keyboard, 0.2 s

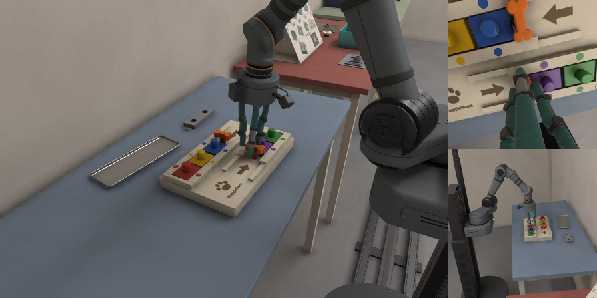R 69 486 786, -5 100 3, 2 -3 100, 30. Base. Camera 555, 0 54 84, 100 0 0

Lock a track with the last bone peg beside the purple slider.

> r24 z25
